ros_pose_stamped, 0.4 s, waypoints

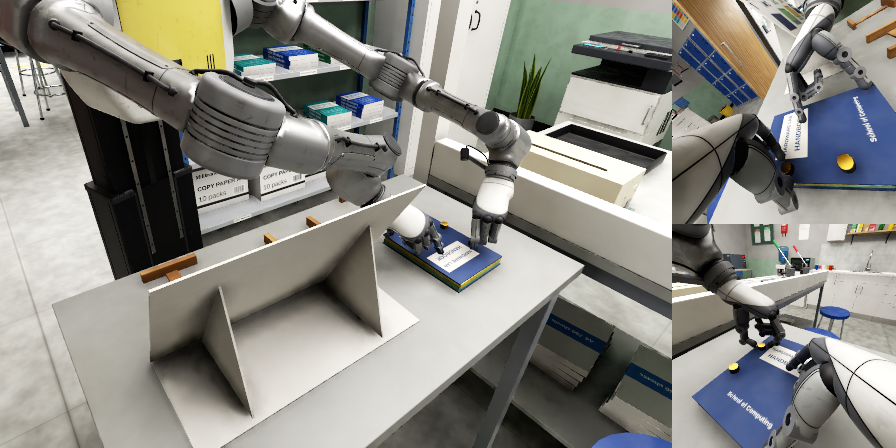R 566 208 38, -1 53 -85, 100 -3 -3, 71, tips 9 -9 133, 16 108 135, 7 47 81, -11 43 72. L 673 289 29, 0 -4 -100, -23 97 -4, 13, tips 16 -30 122, 18 -71 124, 7 -46 80, -11 -44 71. Base. Camera 832 -529 565, -46 70 -55, 82 57 4
right_pose: {position: {x: 0.5664, y: 0.2077, z: 0.0381}, orientation: {x: -0.691, y: -0.668, z: -0.189, w: 0.202}}
right_gripper: {position: 0.0710}
right_thumb: {thumb_x: 0.0089, thumb_y: -0.0094, thumb_z: 0.1326}
right_index: {index_x: 0.0164, index_y: 0.1083, index_z: 0.1352}
right_middle: {middle_x: 0.0065, middle_y: 0.0472, middle_z: 0.0806}
right_ring: {ring_x: -0.0109, ring_y: 0.0434, ring_z: 0.0715}
left_pose: {position: {x: 0.6726, y: 0.2886, z: 0.0292}, orientation: {x: 0.114, y: -0.993, z: 0.018, w: 0.001}}
left_gripper: {position: 0.0127}
left_thumb: {thumb_x: 0.0163, thumb_y: -0.0300, thumb_z: 0.1223}
left_index: {index_x: 0.0177, index_y: -0.0713, index_z: 0.1237}
left_middle: {middle_x: 0.0071, middle_y: -0.0464, middle_z: 0.0798}
left_ring: {ring_x: -0.0109, ring_y: -0.0436, ring_z: 0.0713}
base: {forward: 0.0000, left: 0.0000, turn_left: 0.000}

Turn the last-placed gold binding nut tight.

right_pose: {position: {x: 0.5640, y: 0.2073, z: 0.0259}, orientation: {x: -0.690, y: -0.670, z: -0.185, w: 0.202}}
right_gripper: {position: 0.0558}
right_thumb: {thumb_x: 0.0094, thumb_y: -0.0060, thumb_z: 0.1337}
right_index: {index_x: 0.0135, index_y: 0.0982, index_z: 0.1369}
right_middle: {middle_x: 0.0063, middle_y: 0.0469, middle_z: 0.0811}
right_ring: {ring_x: -0.0103, ring_y: 0.0431, ring_z: 0.0713}
left_pose: {position: {x: 0.6734, y: 0.2890, z: 0.0284}, orientation: {x: 0.233, y: -0.972, z: 0.017, w: -0.003}}
left_gripper: {position: 0.0124}
left_thumb: {thumb_x: 0.0161, thumb_y: -0.0300, thumb_z: 0.1222}
left_index: {index_x: 0.0177, index_y: -0.0712, index_z: 0.1239}
left_middle: {middle_x: 0.0071, middle_y: -0.0468, middle_z: 0.0793}
left_ring: {ring_x: -0.0109, ring_y: -0.0437, ring_z: 0.0713}
